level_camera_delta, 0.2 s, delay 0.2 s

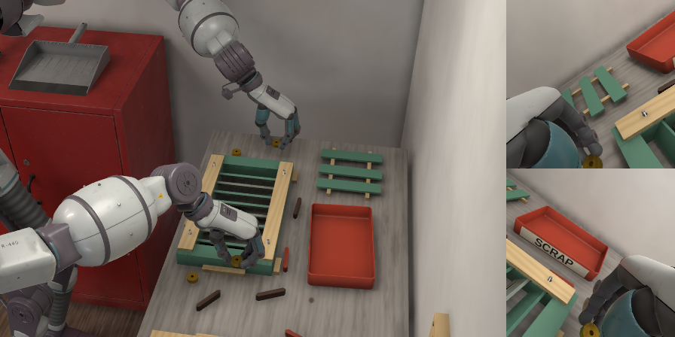R -41 1083 1034, 0 100 0, 100 0 -8, 17, tips 22 37 153, 34 73 154, 10 76 155. L 57 1093 1481, 0 100 0, -98 0 18, 16, tips 21 -38 153, 34 -74 155, 9 -75 154. Base. Camera 1167, 0 63 78, 100 1 0

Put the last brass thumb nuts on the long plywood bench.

R493556492499511501485t501511497i499496499m499493497 L498548510500500500485t502487497i498509497m500503499 B500500500
